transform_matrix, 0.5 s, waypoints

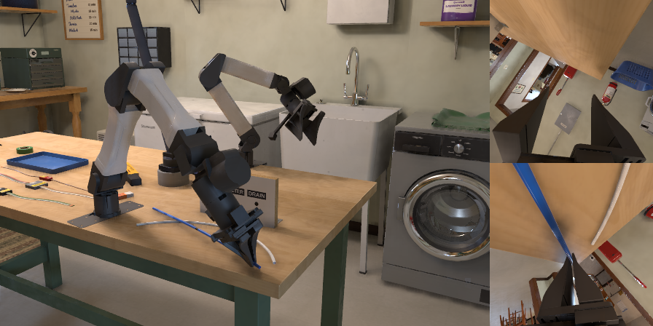R 540 -310 817, 56 19 -81, 26 88 39, 5. L 286 350 920, 80 -34 -49, 18 92 -34, 75. Camera 1026 -972 1239, -58 77 -26, 80 61 0
right matrix: -0.789 0.261 0.556 0.540 0.427 0.884 0.191 -0.310 -0.442 0.388 -0.809 0.817; gripper: 0.005
left matrix: -0.572 0.179 0.801 0.286 -0.187 0.922 -0.340 0.350 -0.799 -0.344 -0.493 0.920; gripper: 0.075

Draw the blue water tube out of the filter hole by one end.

right matrix: -0.778 0.245 0.579 0.542 0.400 0.903 0.156 -0.307 -0.485 0.353 -0.800 0.816; gripper: 0.045
